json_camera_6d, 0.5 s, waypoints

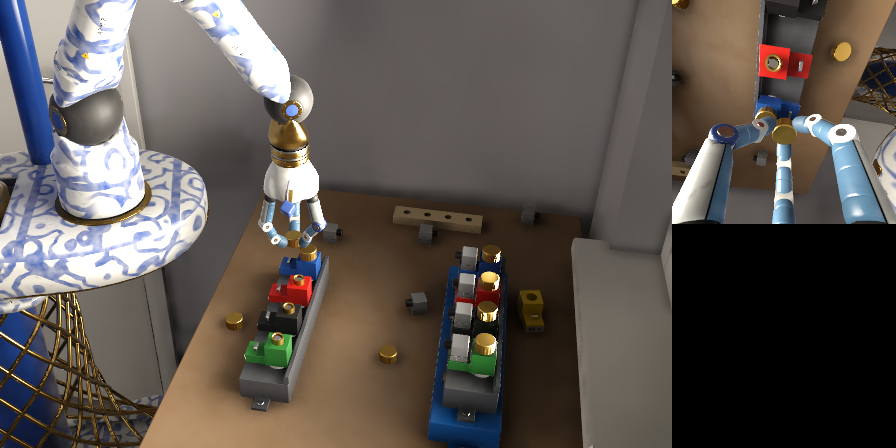R -70 20 1385, 0 81 58, -86 -30 42, 23, tips 0 -19 146, 17 10 146, -17 10 146. Base. Camera 1758, 0 -82 -58
{"arm": {"position": [-0.070, 0.020, 1.385], "rotation": [-0.518, 0.499, -0.695, -0.856, -0.299, 0.422], "gripper": 0.023, "thumb": [0.000, -0.019, 0.146], "index": [0.017, 0.010, 0.146], "middle": [-0.017, 0.010, 0.146]}, "base": [0.000, 0.000, 0.000]}

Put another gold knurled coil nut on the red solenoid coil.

{"arm": {"position": [-0.062, 0.066, 1.329], "rotation": [-0.024, 0.575, -0.818, -1.000, -0.013, 0.020], "gripper": 0.008, "thumb": [0.000, -0.008, 0.142], "index": [0.005, 0.002, 0.140], "middle": [-0.004, 0.002, 0.140]}, "base": [0.000, 0.000, 0.000]}
